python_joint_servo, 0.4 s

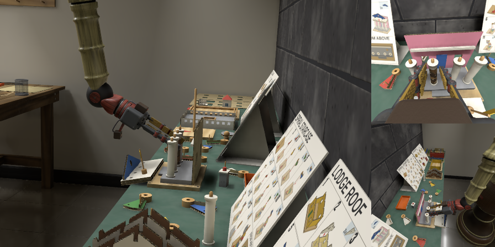R joints -19 35 39 94 43 -52 -9, 715 74 99, 82 -29 -49, -34 -94 0, 36. Torso joints 261. Camera 420 -1356 441, 22 96 -19, 98 -21 4
arm.servo_j([-0.326, 0.615, 0.678, 1.648, 0.757, -0.906, -0.151])
arm.gripper.move(0.036)
torso.move(0.261)

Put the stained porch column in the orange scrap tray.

arm.servo_j([-0.326, 0.613, 0.678, 1.649, 0.756, -0.906, -0.153])
arm.gripper.move(0.011)
